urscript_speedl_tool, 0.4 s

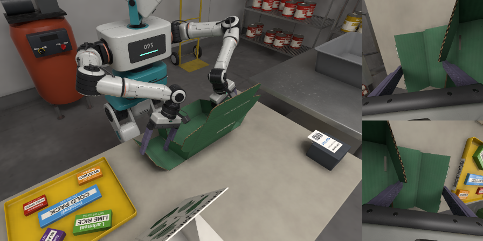R -103 688 614, -35 89 -28, -70 -45 -55, 116. L 251 689 903, 35 89 28, -69 45 -57, 116. Base. Camera 734, 1 65 76, 100 -1 0

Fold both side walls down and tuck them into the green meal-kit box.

speedl(in_tool([0.000, -0.011, -0.014, -0.11, 0.01, -0.01]), a=5) # right
rq_move(25) # right
speedl(in_tool([-0.001, 0.013, -0.012, 0.14, 0.01, 0.00]), a=5) # left
rq_move(26) # left
set_base([0.000, 0.000, 0.000])
